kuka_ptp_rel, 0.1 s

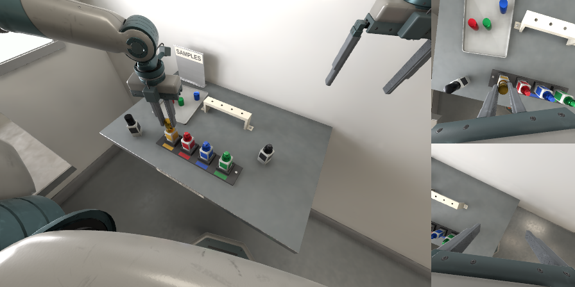R joints 120 42 -103 101 -68 93 -124, 583 -242 268, 0 0 -100, 0 -100 0, 128. L joints 120 53 -122 129 99 -73 77, 469 270 107, 0 0 -100, 11 -99 0, 27. Torso joints 672. Base. Camera 126 18 537, 56 14 -81, 25 -97 0

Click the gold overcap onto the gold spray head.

L: PTP_REL {A1 -0.39, A2 -0.03, A3 -0.14, A4 0.03, A5 -0.47, A6 0.26, A7 0.15}
L: GRIP(0.5)
